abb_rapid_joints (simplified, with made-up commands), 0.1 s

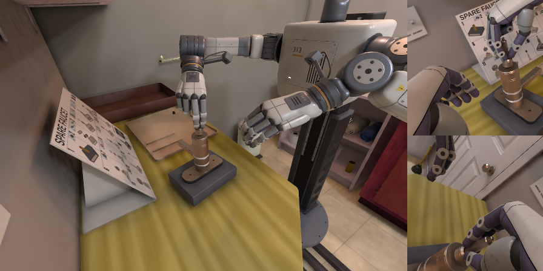R joints 93 35 -85 100 87 -48 5, 574 0 1066, 15 14 -98, 46 87 19, 2, tips 16 39 123, 25 55 125, 8 56 125, -10 43 55, -22 42 51. L joints 51 60 -41 136 56 -64 61, 477 129 1062, 15 -43 -89, -94 21 -26, 60, tips 15 -9 124, 21 -84 126, 4 -84 126, -12 -85 121, -28 -87 109. Torso joints 683. Base. Camera 781 407 1314, -40 -74 -54, -86 51 -6
T_ROB_R: MoveAbsJ [93.4,35.4,-85.2,100.3,86.9,-48.3,4.5], v10, fine, tool0;
T_ROB_R: g_MoveTo 1.8;
T_ROB_R: Set_thumb [15.7,39.0,123.3];
T_ROB_R: Set_index [24.6,55.1,125.2];
T_ROB_R: Set_middle [7.6,56.5,125.5];
T_ROB_R: Set_ring [-10.0,42.9,55.5];
T_ROB_R: Set_little [-22.1,42.3,50.7];
T_ROB_L: MoveAbsJ [51.1,60.3,-41.4,136.3,56.1,-64.1,60.9], v10, fine, tool0;
T_ROB_L: g_MoveTo 60.4;
T_ROB_L: Set_thumb [14.9,-9.1,124.4];
T_ROB_L: Set_index [20.9,-84.4,125.7];
T_ROB_L: Set_middle [4.0,-84.4,125.7];
T_ROB_L: Set_ring [-12.3,-85.3,121.4];
T_ROB_L: Set_little [-28.0,-86.8,109.1];
Set_torso [683.2];
Set_base [0.0,0.0,0.0];

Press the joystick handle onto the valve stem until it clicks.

T_ROB_R: MoveAbsJ [93.3,35.5,-85.2,100.3,87.0,-48.2,4.4], v20, fine, tool0;
T_ROB_R: g_MoveTo 0.0;
T_ROB_R: Set_thumb [15.7,40.0,123.3];
T_ROB_R: Set_index [25.6,54.1,125.2];
T_ROB_R: Set_middle [8.6,56.5,125.5];
T_ROB_R: Set_ring [-10.0,43.1,55.1];
T_ROB_R: Set_little [-22.1,41.3,50.7];
T_ROB_L: MoveAbsJ [51.1,60.3,-41.4,136.3,56.0,-64.0,60.9], v20, fine, tool0;
T_ROB_L: Set_thumb [15.0,-9.7,124.2];
T_ROB_L: Set_index [20.8,-84.6,125.8];
T_ROB_L: Set_middle [4.0,-84.6,125.8];
T_ROB_L: Set_ring [-12.2,-85.4,121.4];
T_ROB_L: Set_little [-28.1,-86.4,109.7];
